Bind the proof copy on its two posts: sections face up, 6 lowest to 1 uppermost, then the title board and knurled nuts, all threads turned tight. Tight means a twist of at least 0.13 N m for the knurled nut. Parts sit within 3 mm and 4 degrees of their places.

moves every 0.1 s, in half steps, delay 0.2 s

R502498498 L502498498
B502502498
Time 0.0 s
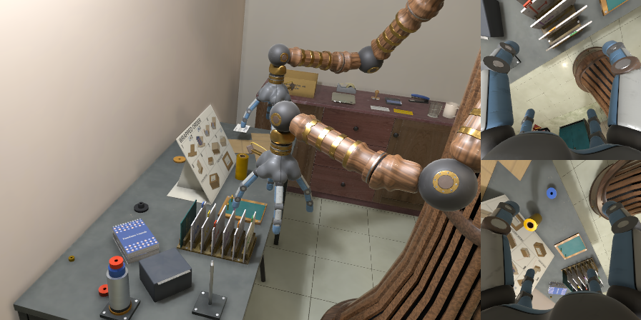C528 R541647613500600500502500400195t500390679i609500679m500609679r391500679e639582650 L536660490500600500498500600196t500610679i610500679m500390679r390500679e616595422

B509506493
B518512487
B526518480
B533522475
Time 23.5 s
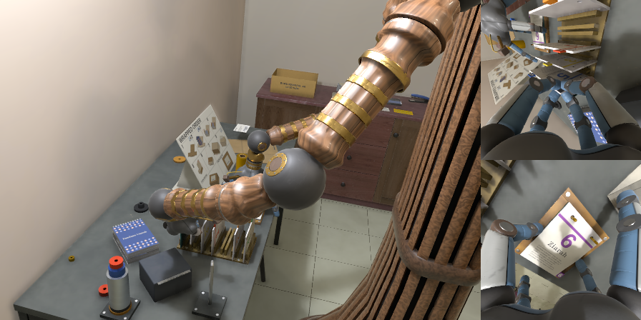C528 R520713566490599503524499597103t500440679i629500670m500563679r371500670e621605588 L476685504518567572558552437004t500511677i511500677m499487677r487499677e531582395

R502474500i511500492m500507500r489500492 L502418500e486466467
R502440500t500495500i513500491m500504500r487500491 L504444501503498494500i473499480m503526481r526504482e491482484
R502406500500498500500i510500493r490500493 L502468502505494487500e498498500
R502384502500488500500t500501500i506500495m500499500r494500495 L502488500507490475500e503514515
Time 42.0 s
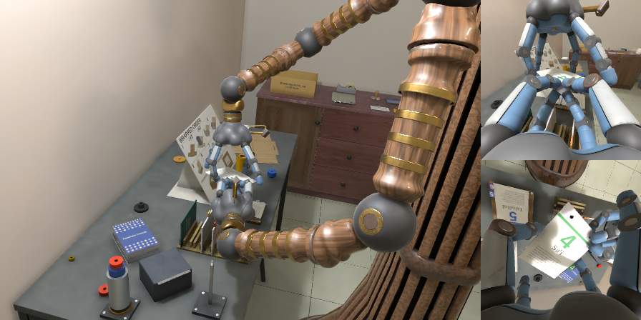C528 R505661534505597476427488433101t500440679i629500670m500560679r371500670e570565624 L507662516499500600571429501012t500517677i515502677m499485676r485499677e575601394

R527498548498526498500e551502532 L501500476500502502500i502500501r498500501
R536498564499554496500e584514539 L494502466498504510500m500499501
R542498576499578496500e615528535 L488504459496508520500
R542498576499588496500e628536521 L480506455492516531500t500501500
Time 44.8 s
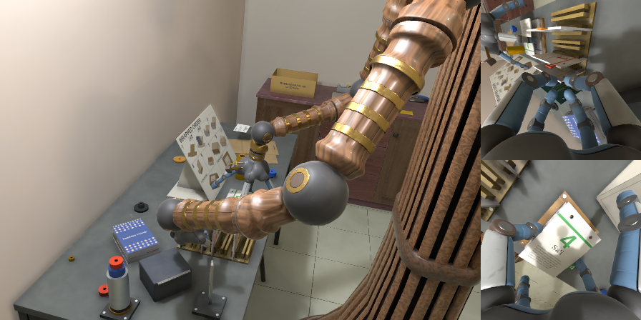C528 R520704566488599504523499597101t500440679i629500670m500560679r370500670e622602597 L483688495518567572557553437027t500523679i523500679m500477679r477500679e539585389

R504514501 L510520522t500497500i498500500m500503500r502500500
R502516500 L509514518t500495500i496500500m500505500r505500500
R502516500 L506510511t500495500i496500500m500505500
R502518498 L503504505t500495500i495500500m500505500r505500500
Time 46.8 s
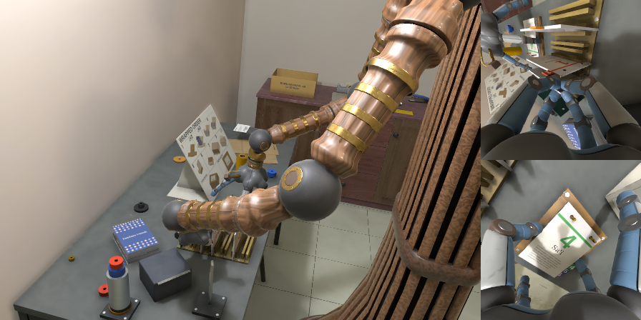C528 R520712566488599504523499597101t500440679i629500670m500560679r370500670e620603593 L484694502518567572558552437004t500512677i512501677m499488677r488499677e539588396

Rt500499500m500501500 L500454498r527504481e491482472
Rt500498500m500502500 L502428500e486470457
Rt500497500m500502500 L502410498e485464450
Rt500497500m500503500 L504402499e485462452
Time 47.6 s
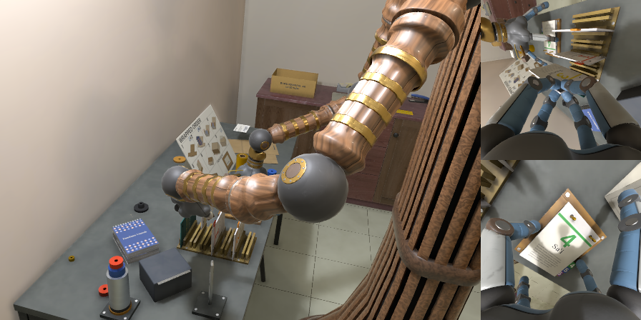C528 R520711566488599504523499597115t500432679i633500667m500567679r366500667e621603593 L484667501517567572558552437004t500512677i512501677m499488677r488499677e536577381

R502386500500486500500i505500495r496500496 L502490500507490477500i475497483m502527481r527505481
R502376500498472500500r497500497 L502498498509484467500
R502372500498446500500i503500497r497500497 L502500500513478456500
R502372502498422498500i503500497r497500497e468440600 L504502501514476450500e514530531
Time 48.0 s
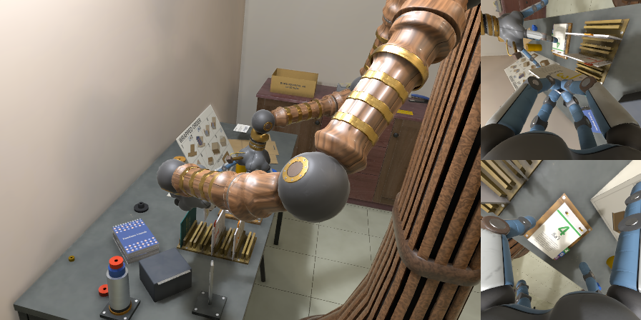C528 R520690566487599503517499599133t500424679i643500661m500577679r360500662e624600601 L484661501522562575568546443004t500512677i512501677m499488677r488499677e536576379

R500374502498406498500i503500497r494500494e452422611 L509502504514474448500
R500378502498400500500i503500497e442412607 L515502509515474446500
R500398502496398499500i503500497e438408596 L524504513515474446500
R498424498496396499500i506500494e431408580 L533504517513474445500
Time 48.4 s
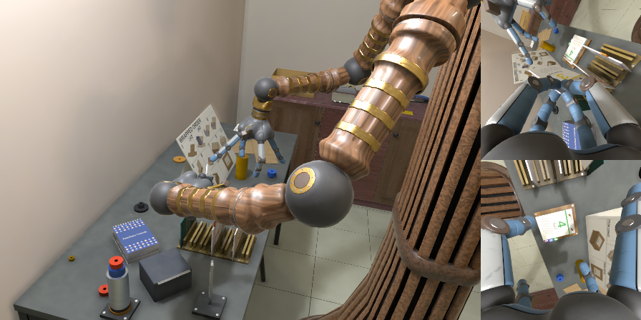C528 R520663566488599495458500591134t500423679i640500663m500577679r361500663e619587621 L485661502527545585590520461004t500512677i512501677m499488677r488499677e540582384

R496458491496396499500e423416560 L537502518513472445500
R489484482496396499500 L537502519515472446500t500481487i475496483r527506481
R474498458498398500500 L537504519515474446500
R458500433498400500500 L537502519515474446500
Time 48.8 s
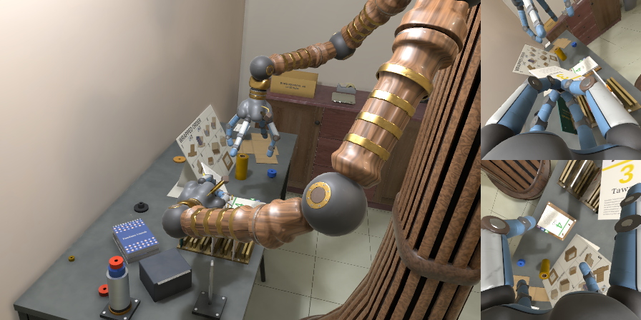C528 R519650565496599487406501535134t500423679i640500663m500577679r360500663e605568638 L492661506523525594597483481004t500512677i512501677m499488677r488499677e548590388

R451502417498404500500i506500495e358462464 L535502517514474450500e556528515
R448504414498410502500e363466449 L533502517513476454500
R451504415498428502500e381478440 L535502517510482459500
R457502420498448500500e403488436 L537500519509484467500
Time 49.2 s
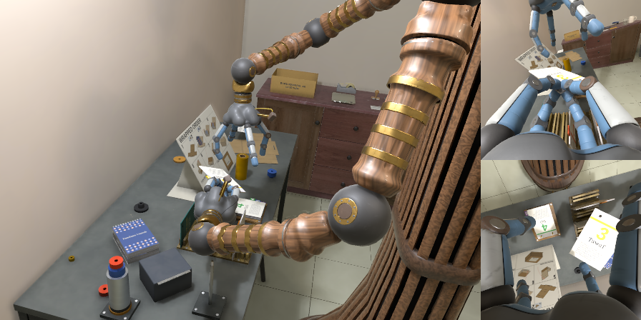C528 R511650551507599487407501462134t500423679i642500661m500577679r360500663e579557636 L498662511510507599585448496004t500512677i512500677m499488677r488500677e562597392

R470500443498470502500 L535498517507490477500
R483500470500488502500 L528498514504494489500i476496483m503527481r527507481
R496500491500498502500 L518498512501498496500
R500498498 L511500508500500498500
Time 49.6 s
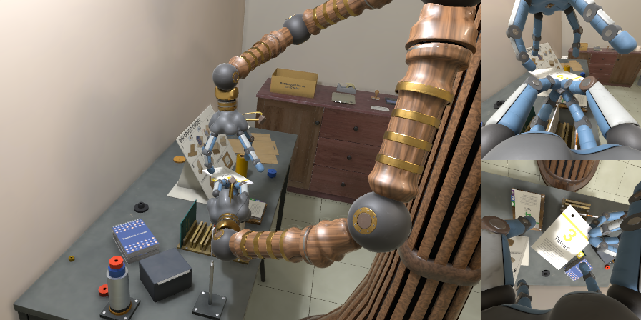C528 R502651536511599489426501433134t500423679i646500658m500577679r360500663e558554624 L505662515500500600571430500004t500512677i512500677m499488677r488500677e572600393

L506500503
R502500500
L502498498
hold
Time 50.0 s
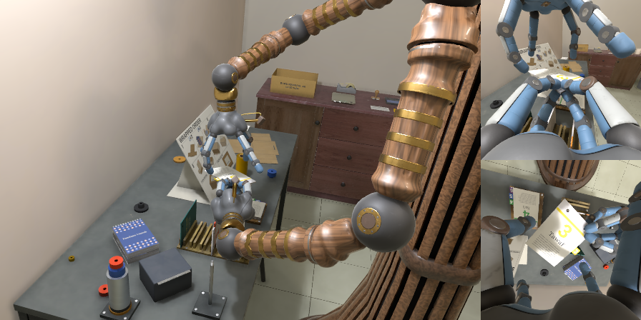C528 R502651536511599489426500433134t500423679i646500658m500577679r360500663e556554622 L506662516499500600570429500004t500512677i512500677m499488677r488500677e574601394

Lt499481487m504527481r527508481
hold
hold
R504504501498500502500
R504510501495500503500
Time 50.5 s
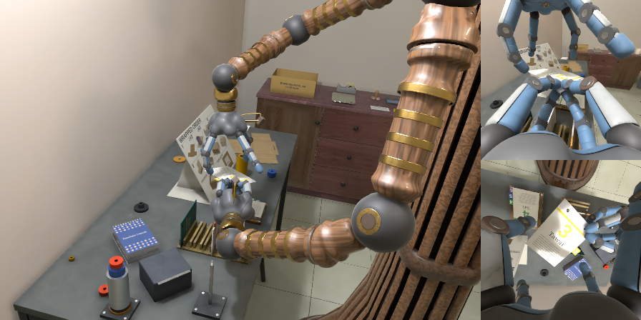C528 R502651535511599489426500433134t500423679i646500658m500577679r360500663e557554623 L506662516500500600570429500004t500512677i512501677m500488677r488500677e574601393

R506518501493500505500
R506526499491500506500
R507532497488498508500
R507532497488500508500t500502500m500499500
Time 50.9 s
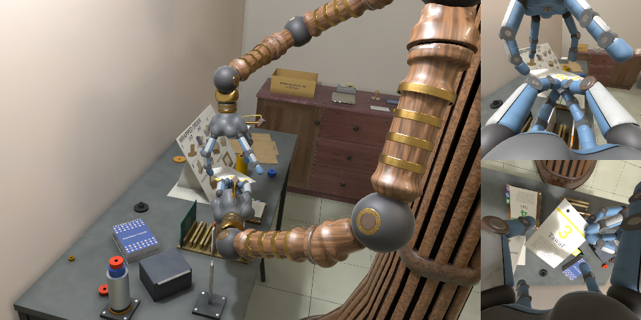C528 R502654536509599485426497433134t500423679i646500658m500577679r360500663e559556624 L506662516500500600570429500004t500512677i512501677m500488677r488500677e574601394

R505524497491500506500t500505500m500496500 Lt499480487i476495484r527509481
R502516498493500505500t500505500
R502508498495500503500t500505500m500496500
Rt500505500m500495500
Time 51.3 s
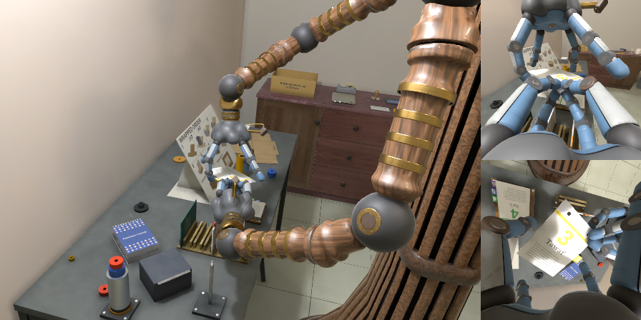C528 R503660535504597478427488433131t500426679i646500658m500576679r360500663e566561625 L506662516500500600570429500004t500512677i512500677m500488677r488500677e574601393

Rt500505500
Rt500505500m500495500
Rt500499500m500495500
Rt500501500m500498500
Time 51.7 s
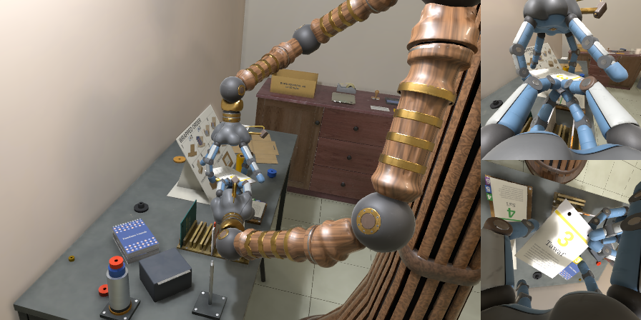C528 R502661534503597475427485433118t500432679i646500658m500570679r360500663e568562625 L506662516500500600570429500004t500512677i512500677m500488677r488500677e574601394

Rt500504499i497500502m500496499r497500497
Ri495500504r499500499
Ri495500504m500496499r500500499 Lt499480486m505526481r527510480
Rt500504500i492500506m500495500r499500499
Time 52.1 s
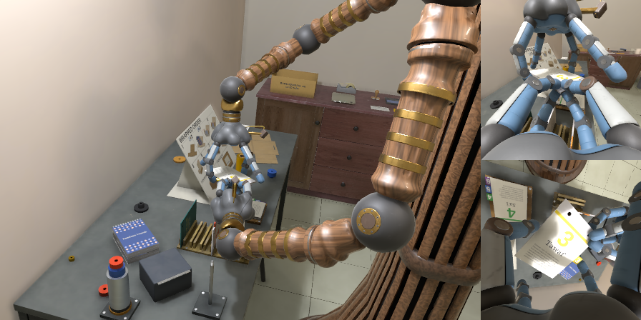C528 R502661534503597476427485433117t500433679i644500660m500569679r361500664e568562625 L506662516500500600570429500004t500512677i512500677m500488677r488500677e574601394

Ri492500506r499500499
Ri493500505
Lt499483489i479496487m503523485r524508484
Lt500493496i491498495m502510494r510504494
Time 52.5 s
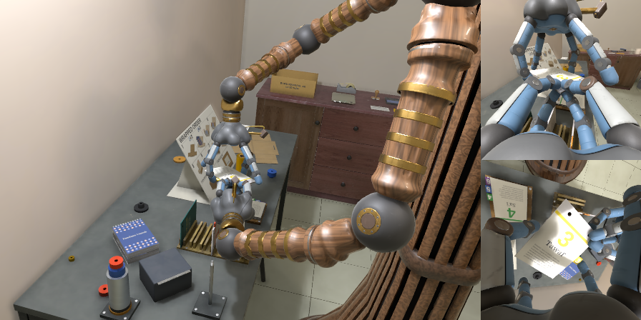C528 R503661534503597476427485433116t500433679i635500666m500569679r365500667e568562625 L506662516499500600570429500004t500512677i512501677m500488677r488500677e574601394

Lt500501500i501500500m500499500r499500500
hold
Lt500501500i501499500m500499500r499500500
Lt500502499i502499499m501498499r499501499
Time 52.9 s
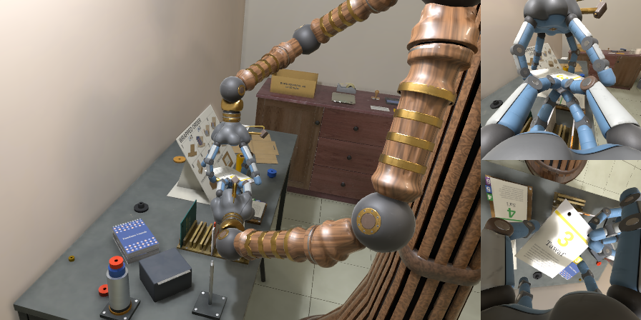C528 R503661534503597476427485433116t500433679i633500668m500569679r366500668e568562625 L506662516499500600570429500007t500514678i514501677m499487678r486499678e574601394

Lr499501499
hold
Lt500502500i503499500m501498500r498501500
R503498505 Lt500506501i507499501m501494501r493501501
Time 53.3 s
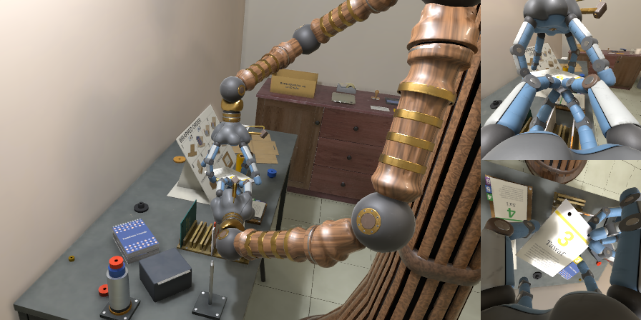C528 R502661534503597476427485433116t500433679i633500668m500569679r366500668e568562625 L506662516500500600570429500011t500516677i515501676m499485677r485499677e574601394

R508498510 L503498496i507499502m500494502r492501502
R517498526500510500500e521496518 L502500488t500504501i504500502m500495502r495500502
R530500547500524498500e547500532 L502500480t500502501m500497501
R540500565498546498500e582512541 L502500470498502508500i501500501
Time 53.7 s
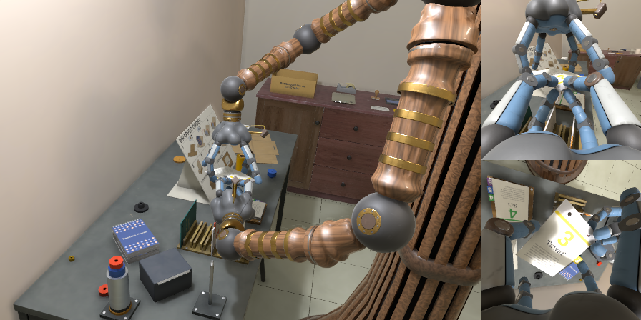C528 R503661536503597475426485434116t500433679i633500668m500569679r366500668e569562626 L506662516500500600570429500022t500521678i522500678m500480678r478500678e574601393

R547498574499570496500 L503502462495508515500
R548498577499584494500 L503504456493514527500
R546498576497590493500 L501506453490520541500
R541502569497594493500 L497510451488526551500
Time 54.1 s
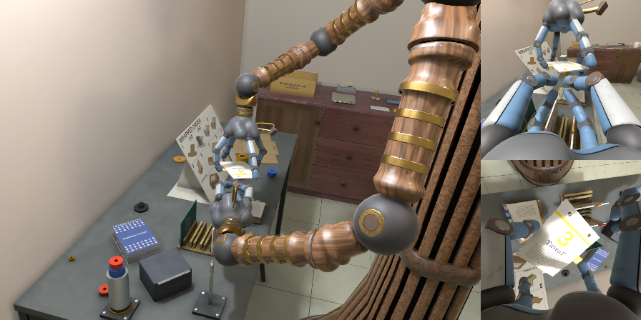C528 R511661550495597475406487470116t500433679i633500668m500569679r366500668e586565634 L507663509503503600576435499025t500522679i523500679m500478678r477500679e574599390

R537506560500598492500 L497514451487528557500
R528516542500602492500e595560453 L499518451486530560500e459472471
R518532524500602492500 L501522453484530562500e461470468
R511552508500602492500 L499526455484530562500e467472469
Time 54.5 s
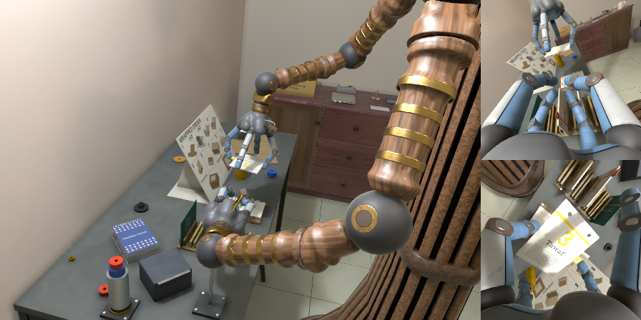C528 R519662565484597481409493541116t500433679i633500668m500569679r366500668e615575634 L507666498518516597594468488025t500522679i523500679m500478678r477500679e567595385

R504574499500602492500 L502530460484530560500e475476473
R501588494500600492500 L505536466484530560500e482478478
R501596494500598492500 L507540477484530560500e487482481
R503598494501584494500e491546409 L509542487484530560500e489484486
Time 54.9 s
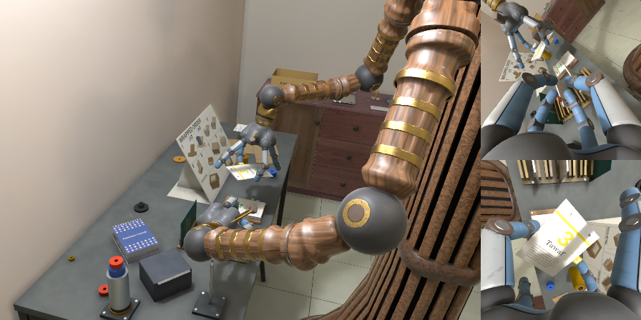C528 R520675568480598494464498593116t500433679i633500668m500569679r366500668e629592615 L507673489526539588594511467025t500522679i523500679m500478678r477500679e561589378

R503596494501562494500e471520462 L508542500484530560500e488486487
R504582499501538496500e465504491 L507536507485526554500e490488490
R504564501502518500500e477504493 L508526512490520543500e491492492
R504540503 L506514509493512527500
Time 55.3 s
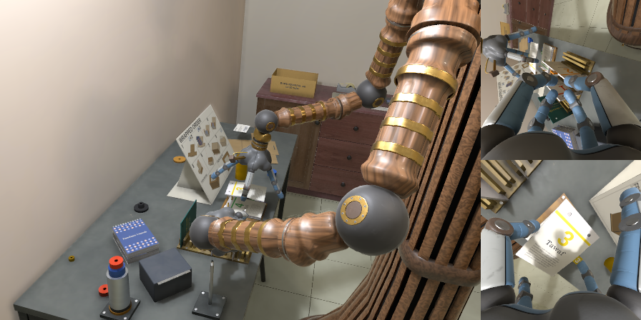C528 R520696567485599504520499598116t500433679i633500668m500569679r366500668e629601597 L508683486523560577571544445025t500522679i523500679m500478678r477500679e559586374

R504520499 L506506503495506513500
R504508499500498500500 L504502501
R502502498
hold
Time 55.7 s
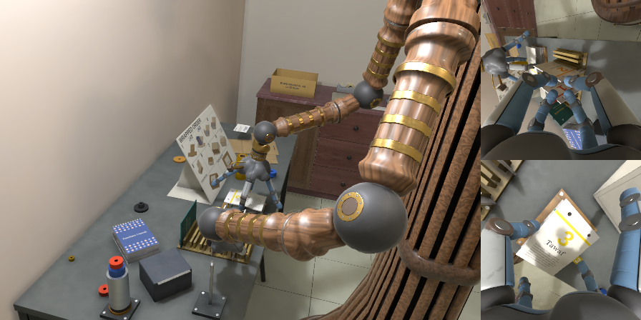C528 R521704568485599505524499597116t500433679i633500668m500569679r366500668e626602595 L509687488518567572557553437025t500522679i523500679m500478678r477500679e558585373

hold
hold
hold
R502494502499500496500 L503502505
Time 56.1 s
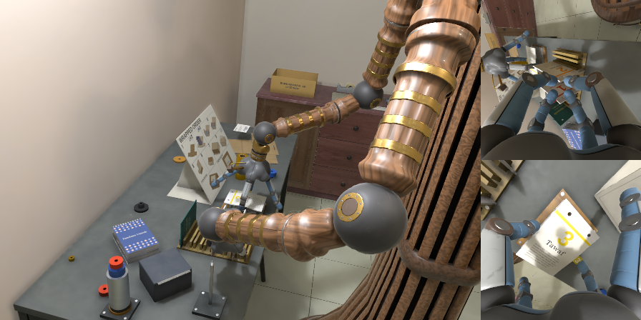C528 R520704568485599505524499597116t500433679i633500668m500569679r366500668e626602595 L509687487518567572558553437025t500522679i523500679m500478678r477500679e558585373

R500492502498500491500 L506506511
R500496502 L506512520
R502502500498500498500 L508518524
R504508503 L507520526
